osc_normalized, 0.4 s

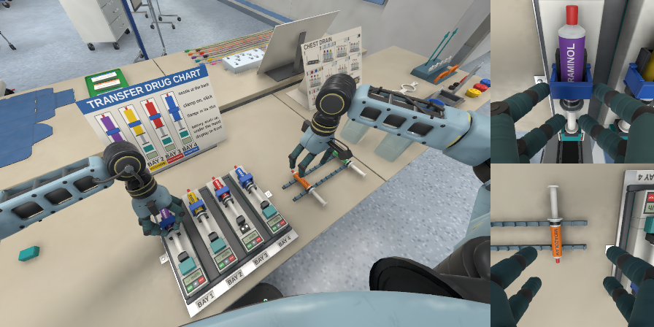R 418 -279 167, -1 0 -100, -33 94 0, 70, tips 19 -43 131, 19 43 131, -19 43 131, -19 -43 131. L 355 141 98, -29 -10 -95, 33 -94 0, 42, tips 19 28 131, 19 -30 132, -19 -15 129, -19 14 128. Base. Camera 126 -18 612, 59 -14 -79, -24 -97 0

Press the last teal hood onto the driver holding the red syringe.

[0.000, 0.000, 0.000, 0.000, 0.000, 0.000, -0.26, 0.000, 0.000, 0.000, 0.000, 0.000, 0.000, 0.000, 0.000, 0.000, 0.000, 0.000, 0.000, 0.010, 0.102, 0.222, 0.007, -0.002, -0.006, 0.12, 0.000, 0.012, -0.003, 0.000, 0.001, -0.003, 0.000, -0.083, 0.014, 0.000, 0.085, 0.014, 0.000, 0.000, 0.000]
